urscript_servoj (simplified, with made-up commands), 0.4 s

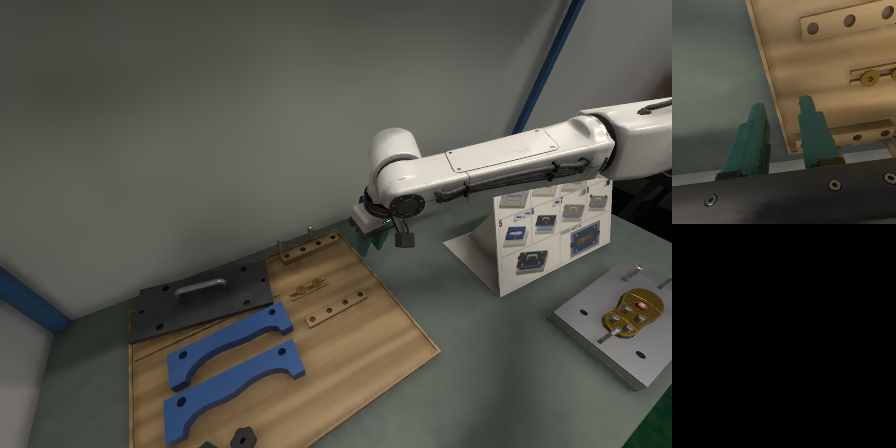R joints 69 95 -107 123 76 -69 62, 795 -140 118, 15 -2 -99, 9 100 0, 29. Torso joints 462. Base. Head -35 42. Camera 511 147 540, 61 -42 -67, -57 -82 0
servoj([1.2086, 1.6501, -1.8736, 2.1541, 1.3288, -1.2033, 1.0865])
rq_move(177)
set_torso([0.462])
set_base([0.000, 0.000, 0.0000])
set_head([-0.6094, 0.7349])

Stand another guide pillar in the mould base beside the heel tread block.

servoj([0.9104, 1.6021, -1.8420, 1.8910, 1.3426, -1.2237, 1.1278])
set_base([0.000, 0.000, -0.0003])
set_head([-0.6071, 0.7353])
